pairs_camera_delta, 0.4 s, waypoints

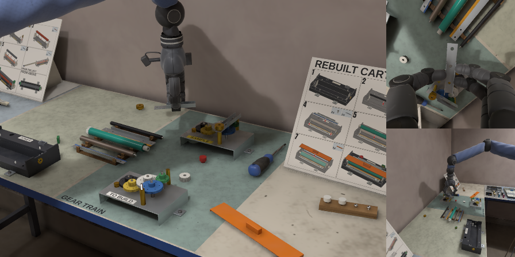R -47 -62 1501, 5 90 44, -3 -44 90, 14, tips 0 -20 157, 15 17 160, -15 17 159. Base. Camera 727, -4 -90 -44

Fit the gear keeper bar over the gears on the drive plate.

position x=-22 y=+66 z=-131 rotation rx=-1.5 ry=-21.3 rz=-10.1 grip=-14 thumb thumb_x=+0 thumb_y=+10 thumb_z=-5 index index_x=+0 index_y=-9 index_z=-5 middle middle_x=+0 middle_y=-9 middle_z=-4 | base forward=+0 left=+0 turn_left=+0.0
